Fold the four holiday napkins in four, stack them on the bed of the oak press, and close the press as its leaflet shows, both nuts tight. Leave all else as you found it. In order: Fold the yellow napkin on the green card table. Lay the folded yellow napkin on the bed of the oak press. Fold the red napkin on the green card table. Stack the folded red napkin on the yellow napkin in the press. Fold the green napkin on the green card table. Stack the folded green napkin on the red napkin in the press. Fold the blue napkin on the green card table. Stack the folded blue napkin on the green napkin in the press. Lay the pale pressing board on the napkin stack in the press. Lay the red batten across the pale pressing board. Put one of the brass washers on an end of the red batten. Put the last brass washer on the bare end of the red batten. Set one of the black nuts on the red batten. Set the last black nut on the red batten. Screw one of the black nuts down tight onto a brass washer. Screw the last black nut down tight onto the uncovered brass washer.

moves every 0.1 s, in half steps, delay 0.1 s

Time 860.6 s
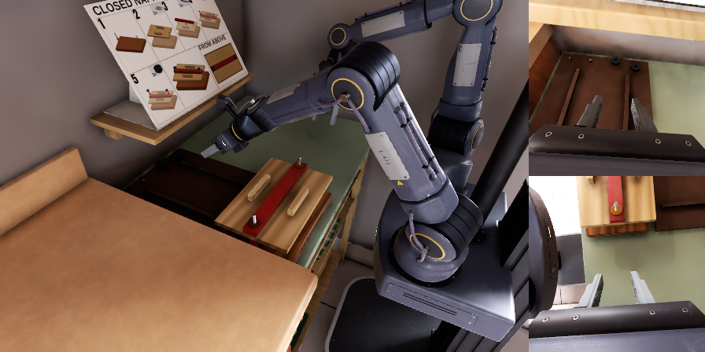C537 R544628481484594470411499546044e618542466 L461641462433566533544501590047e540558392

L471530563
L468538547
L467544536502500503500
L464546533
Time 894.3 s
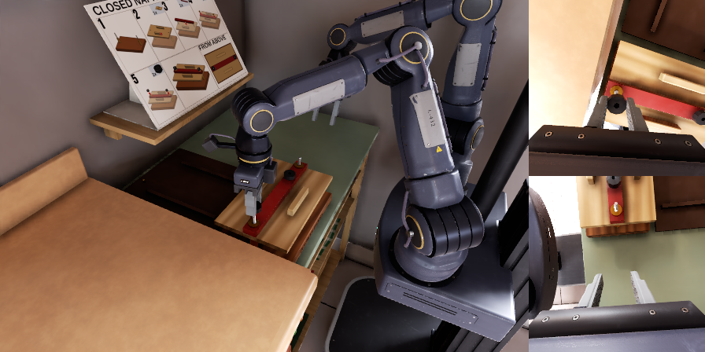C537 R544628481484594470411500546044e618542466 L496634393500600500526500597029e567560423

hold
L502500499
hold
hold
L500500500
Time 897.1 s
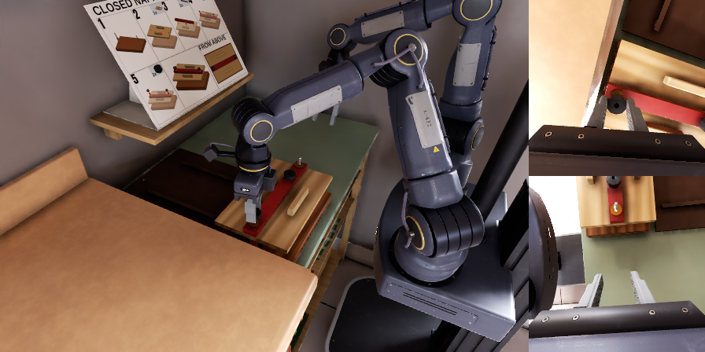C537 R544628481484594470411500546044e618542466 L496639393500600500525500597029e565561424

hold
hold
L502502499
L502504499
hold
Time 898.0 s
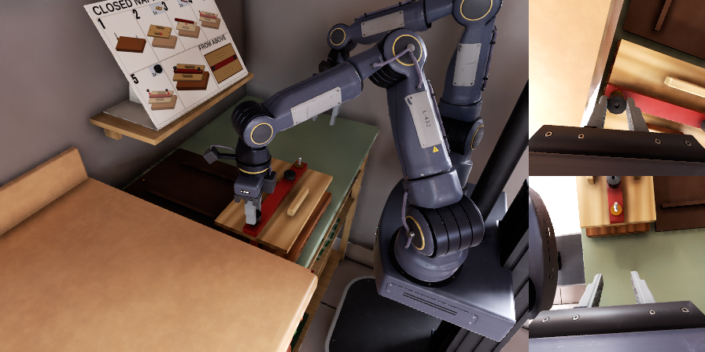C537 R544628481484594470411500546044e618542466 L496640393500600500525500597029e565561424

L502506499
hold
hold
hold
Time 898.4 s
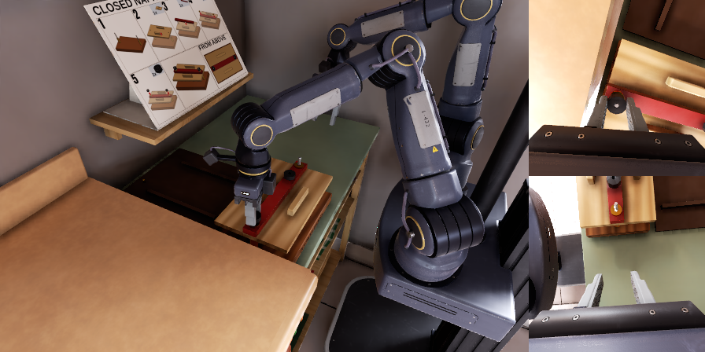C537 R544628481484594470411500546044e618542466 L496641393500600500525500597029e565562424

L502502499
L502504499
hold
hold
L502502499500544500500
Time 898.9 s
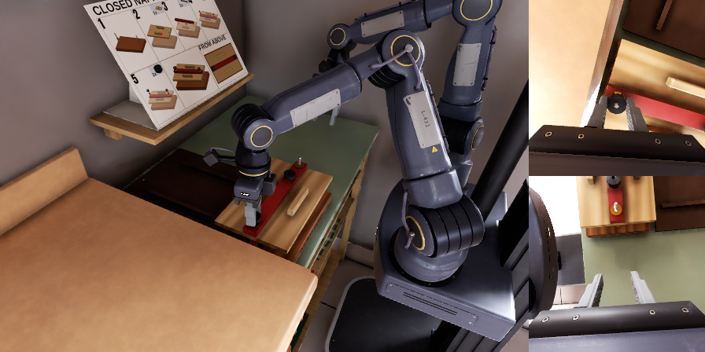C537 R544628481484594470411500546044e618542466 L496641393500600500525500597029e564562425

L502502499500590500500
L502502499498610501500e507460444
L502502499498612501500e505474461
L502502499500612500500e501488482
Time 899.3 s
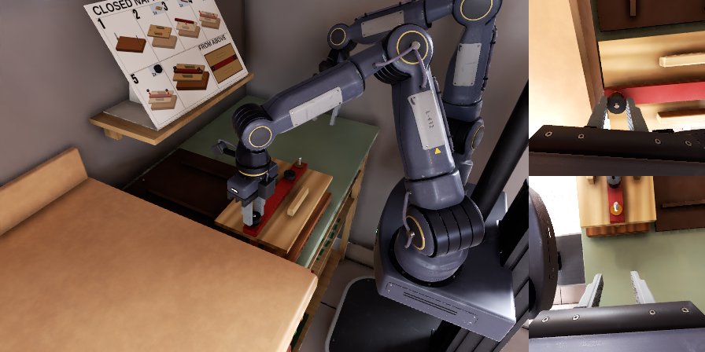C537 R544628481484594470411500546044e618542466 L496641393500600500569500573029e565556418

L502500499498612501500e499500498
L500500497498612501500e498502504
L499500498498610501500e499500498
L499500498498610501500e499500498
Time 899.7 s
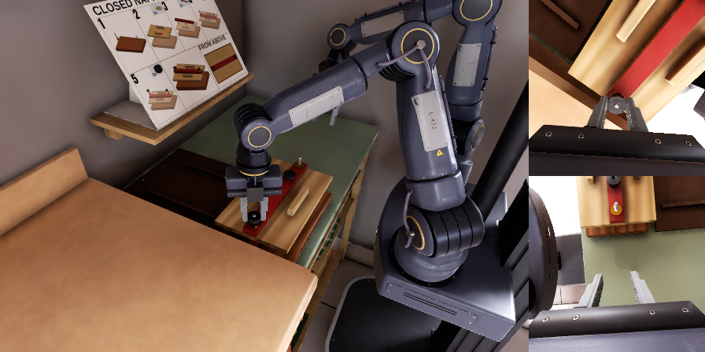C537 R544628481484594470411500546044e617542466 L496641393500600500600500500029e566555415

L499500498498610501500e500500497
L499500498498610501500e499500498
L499500498498604501500e498504504
L496500498498568501500e497506510
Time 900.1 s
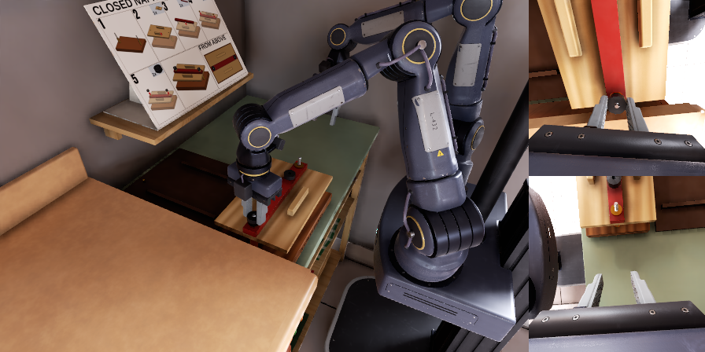C537 R544628481484594470411499546044e618542466 L496641393500600500571500429029e566554414

hold
L497500500500504503500
hold
hold
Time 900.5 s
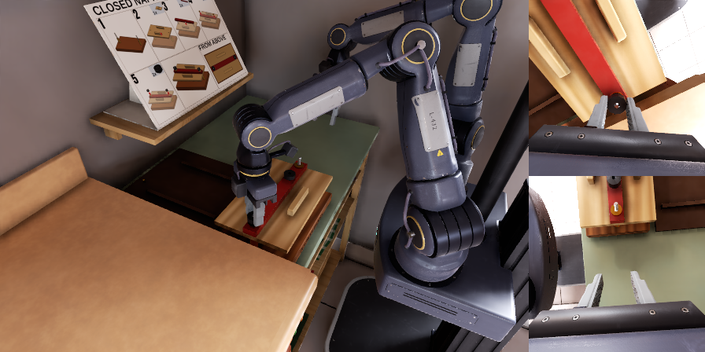C537 R544628481484594470411500546044e617542466 L496641393500600500547500412029e566555415

L499500498
L499502498498506501500
L499502498498542501500e500502503
L499502498500580503500e500500503
L499500498498600501500e499502506
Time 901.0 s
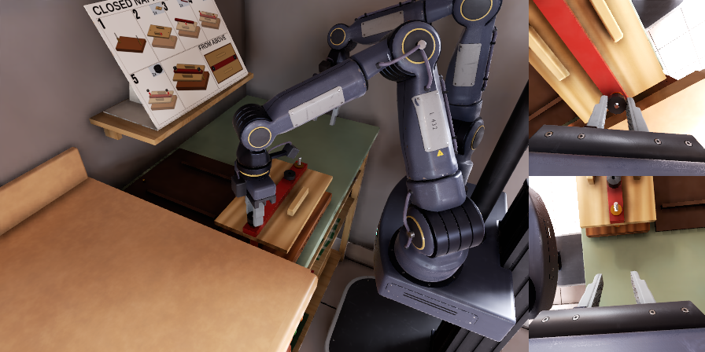C537 R544628481484594470411499546044e617542466 L496641393500600500536500407029e566555415

L499500498498602501500e500500500
L499500498500604503500e502498496
L497500500500604503500e502500499
L498500501500602503500e501502504
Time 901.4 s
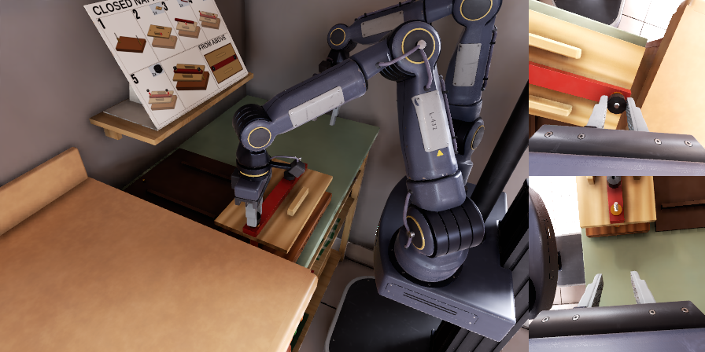C537 R544628481484594470411500546044e617542466 L496641393500600500464500407029e566554414

L498500501500604503500e501500502
L498500501500602503500e501502504
L498500501500606503500e502498499
L500500503500606503500e503500500
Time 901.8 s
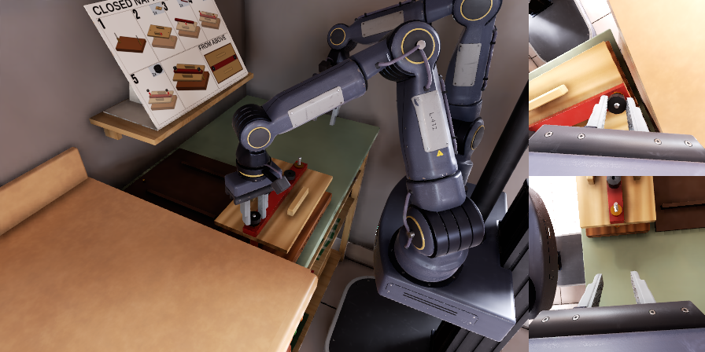C537 R544628481484594470411499546044e617542466 L496641393501600500411501455029e566555415

L501500502500602503500e502500499
L501500502501602502500e503500500
L501500502501604502500e501488482
L501500502501604502500
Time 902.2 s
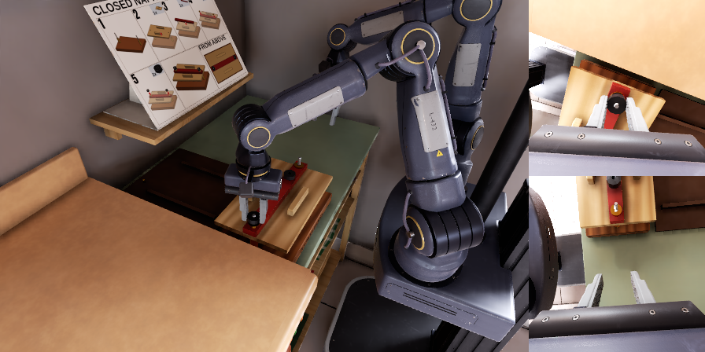C537 R544628481484594470411500546044e618542466 L496641393500600500404500529029e566555414

L501500502501598502500
L503500500501562502500
hold
hold
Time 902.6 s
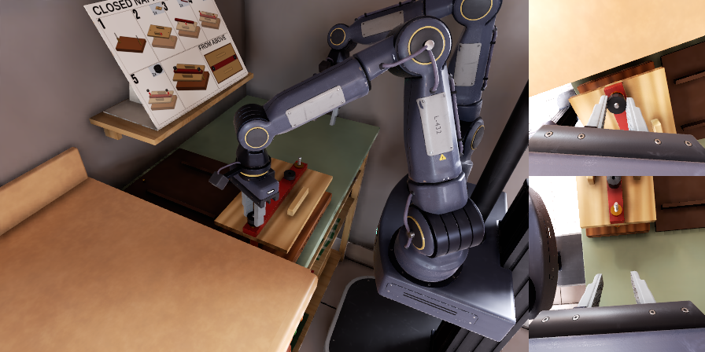C537 R544628481484594470411500546044e618542466 L496641393500600500440500580029e566550406

hold
L504500502501500502511
hold
hold
L503500500502498499500
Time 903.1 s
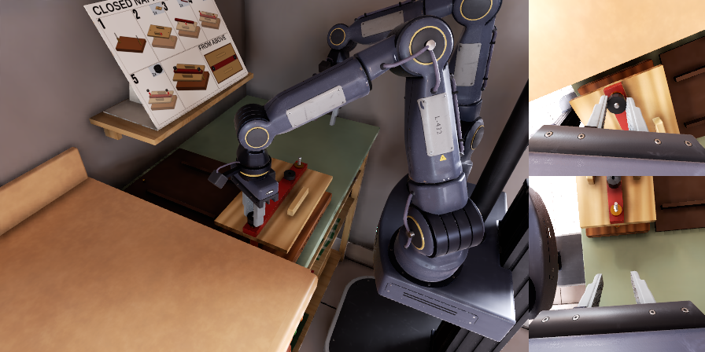C537 R544628481484594470411500546044e618542466 L496641393499600499442500582029e566550405

hold
hold
L503498500501478502500
L503498500500438500500e500520543
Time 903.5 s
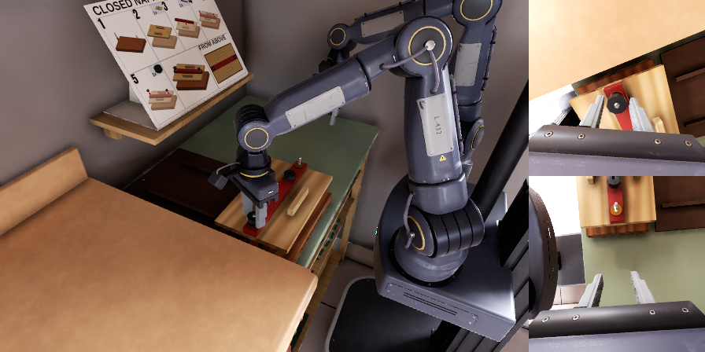C537 R544628481484594470411500546044e618542466 L496642393500600500441500581040e566550405

L503498500500408500500
L500500500500396500500
L502500499501396502500
L502498499500398500500e493540556
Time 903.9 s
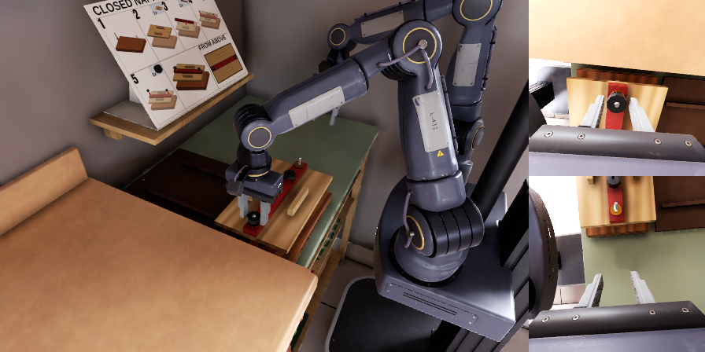C537 R544628481484594470411500546044e618542466 L496642393500600500407500536040e566555415

L502498499500398500500
L502500499500398500500
L502500499501398502500
L502500499501398502500e487544543
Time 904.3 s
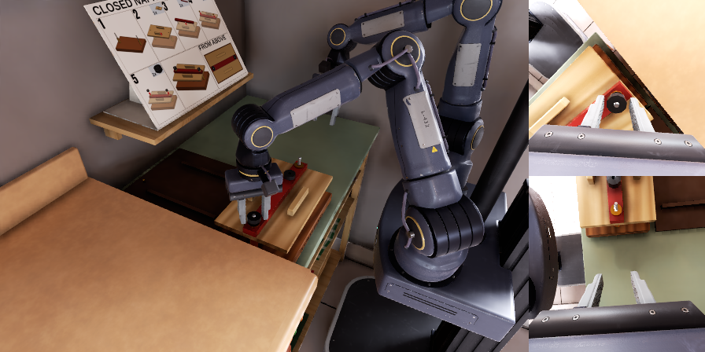C537 R544628481484594470411500546044e618542466 L496642393500600500407500462040e564563426

L502498499502398499500
L502498499502396499500
L502500499500398500500e486546534
L503500500500396500500
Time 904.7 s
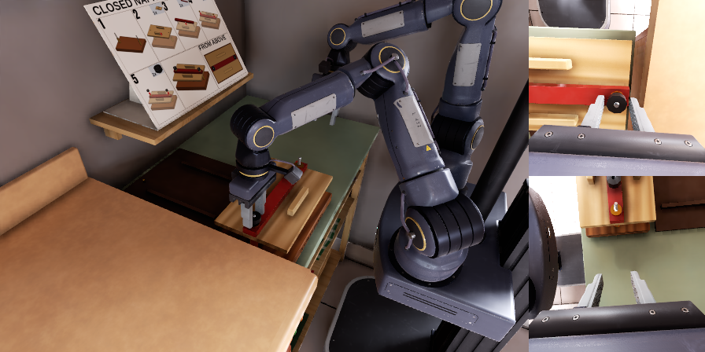C537 R544628481484594470411499546044e618542466 L496641393500600500458500409040e562572434

L502500499501398502500
L502498499501396502500e484544522
L502498499500398500500
L502500499500396500500
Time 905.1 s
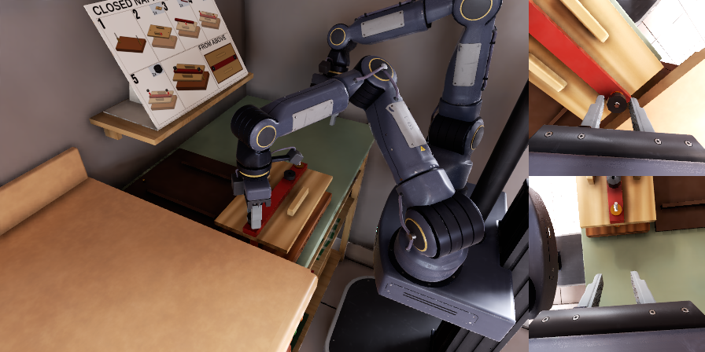C537 R544628481484594470411500546044e618542466 L496641393499600500531500405040e559581440

L502500499500396500500e482542516
L502500499502396499500
L502498499502398499500
L502498499501398502500e497510502
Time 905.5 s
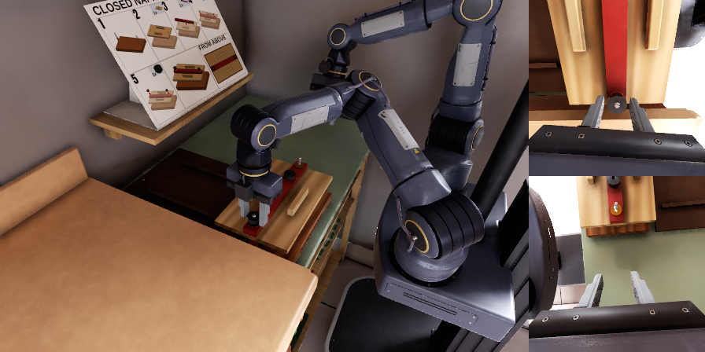C537 R544628481484594470411499546044e618542466 L496642393500600500588500453040e556589443

L502498499501396502500
L503500500500398500500e500498500
L502500499502396499500
L502498499500398500500e500494497
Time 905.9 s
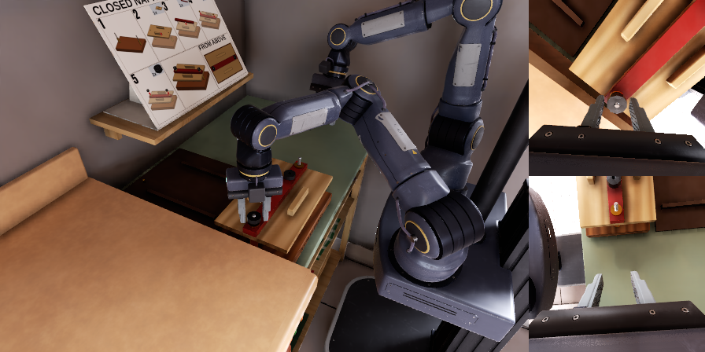C537 R544628481484594470411499546044e618542466 L496642393500600500597501526040e555591444

L502500499500398500500
L503498500501396502500e503492498
L502500499501396502500
L502498499502396499500e499496498
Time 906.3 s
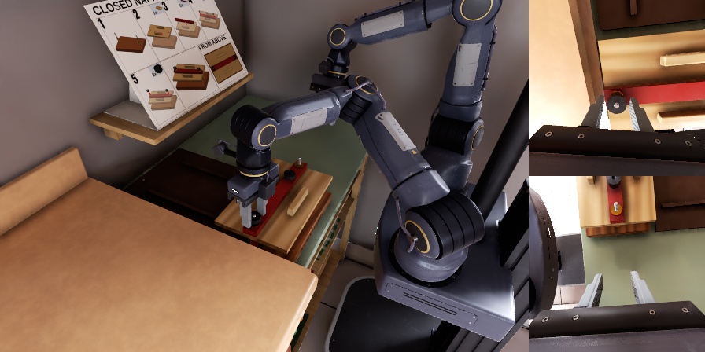C537 R544628481484594470411500546044e618542466 L496642393499600500554501584040e555591444

L502500499502420499500e500494497
L502498499500458500500
hold
hold
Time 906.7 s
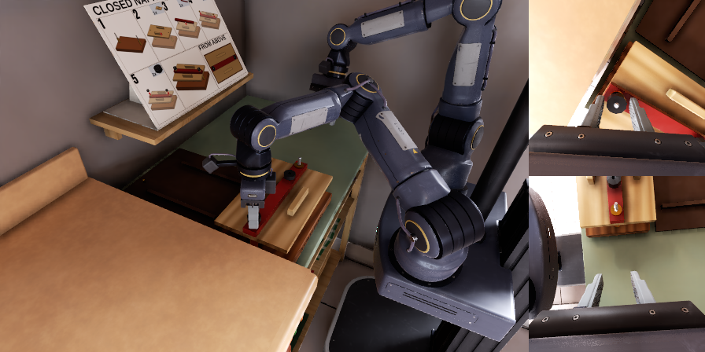C537 R544628481484594470411500546044e618542466 L496642393500600500501500600040e555591444

L502498499501502502460
hold
L502500499500500500500
L502500499
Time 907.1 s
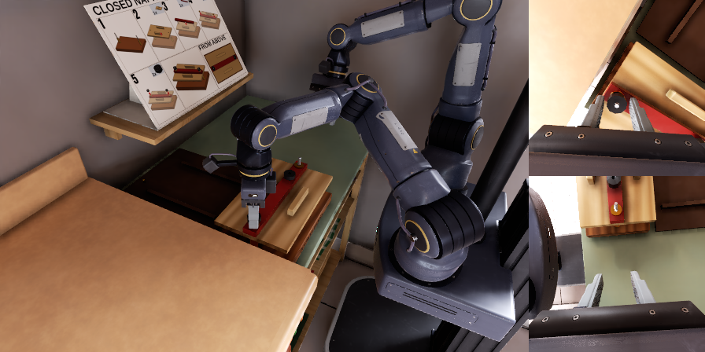C537 R544628481484594470411500546044e618542466 L496641393499600500501500600040e555591444

hold
hold
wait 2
L502500499500542500500
L502500499500584500500
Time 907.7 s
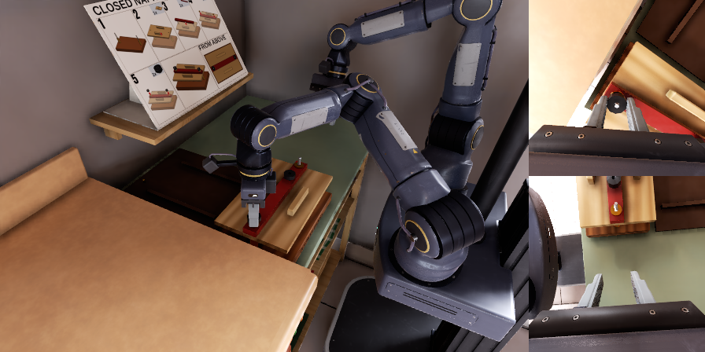C537 R544628481484594470411500546044e618542466 L496642393500600500500500600030e555591444

L502500499500602500500
L502500499500604500500
L502500499498604501500e513466485
L502500499498604501500
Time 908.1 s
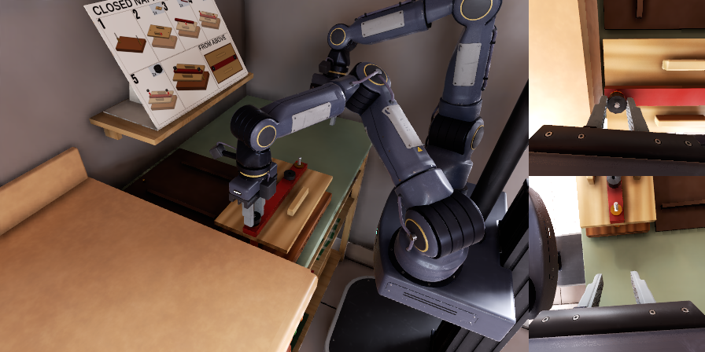C537 R544628481484594470411500546044e618542466 L496642393500600500562500579030e558583440

L502500499498604501500
L502500499498604501500
L502500499498602501500
L502500499498604501500
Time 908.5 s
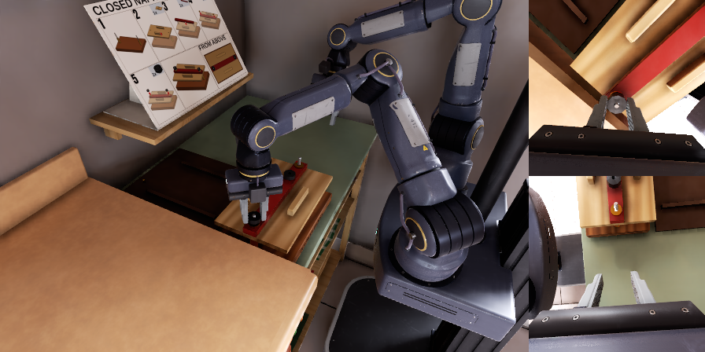C537 R544628481484594470411500546044e617542466 L496642393500600500599500514030e561574436

L502500499500606500500
L502500499500604500500
L502500499500602500500
L502500499500602500500
